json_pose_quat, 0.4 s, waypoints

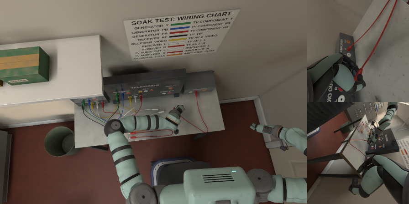R 344 -405 124, 39 -12 -91, 29 96 0, 8, tips 15 24 90, 15 54 92, 5 36 62. L 497 8 54, 32 22 -92, -54 84 2, 1, tips 15 -29 90, 16 -48 91, 6 -38 53. Base. Camera 224 171 1218, 28 -3 -96, -11 -99 0
{"right": {"position": [0.344, -0.405, 0.124], "rotation": [0.207, 0.144, 0.967, -0.029], "gripper": 0.008, "thumb": [0.015, 0.024, 0.090], "index": [0.015, 0.054, 0.092], "middle": [0.005, 0.036, 0.062]}, "left": {"position": [0.497, 0.008, 0.054], "rotation": [0.190, -0.272, 0.941, 0.063], "gripper": 0.001, "thumb": [0.015, -0.029, 0.090], "index": [0.016, -0.048, 0.091], "middle": [0.006, -0.038, 0.053]}, "base": [0.000, 0.000, 0.000]}

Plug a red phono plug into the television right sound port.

{"right": {"index": [0.015, 0.054, 0.091]}, "left": {"position": [0.513, 0.016, 0.061], "rotation": [0.190, -0.130, 0.973, 0.030], "gripper": 0.000, "thumb": [0.016, -0.037, 0.086], "index": [0.017, -0.041, 0.087], "middle": [0.006, -0.038, 0.054]}, "base": [0.000, -0.001, 0.000]}
